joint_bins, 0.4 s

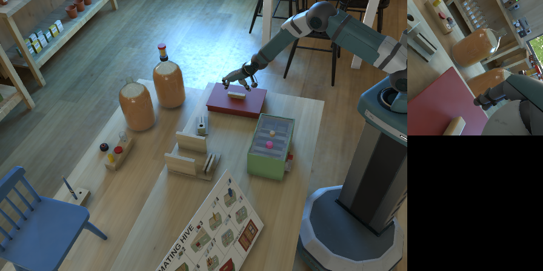R joints 74 63 82 -5 -25, 245 -646 926, -22 -15 -96, 59 -81 0, 96, tips 15 -12 123, 21 101 126, 4 106 125. Torso joints 796. Base. Camera 1096 387 2065, -35 -58 -74, -80 59 -8

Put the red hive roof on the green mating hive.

132 140 113 129 125 255 128 128 128 128 128 128 128 128 128 128 128 128 128
